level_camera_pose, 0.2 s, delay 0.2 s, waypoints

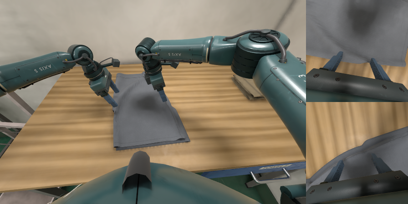R 44 381 429, 32 95 3, 12 -1 -99, 80. L -167 383 399, 33 94 3, 12 -1 -99, 80. Base. Head -5 46. Camera 1276, 0 72 69, 100 0 0
R511595357532595503512499401080 L458596350533594503512499401080 B500500500 E500500

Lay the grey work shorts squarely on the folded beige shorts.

R511605357531595503512499401080 L460606350533594503512499401080 E497504
